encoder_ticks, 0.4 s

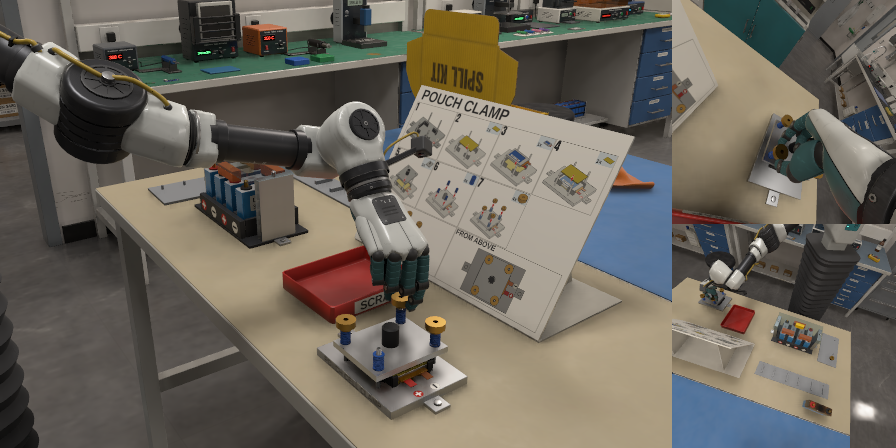R joints 9 59 46 23 -78 97, 208 -808 77, 0 0 -100, -59 -81 0, 10, tips 10 30 124, 19 64 125, 7 45 69, -10 41 62, -22 40 56. Torso joints 415. Base. Camera -525 -1067 514, 83 40 -40, 43 -90 -1
2154,2721,2570,2304,1164,3155,10,10,30,124,19,64,125,7,45,69,-10,41,62,-22,40,56,415,0,0,2048

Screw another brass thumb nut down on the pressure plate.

2155,2722,2570,2304,1164,3155,16,15,25,124,16,69,125,7,45,68,-10,41,63,-21,40,55,415,0,0,2048
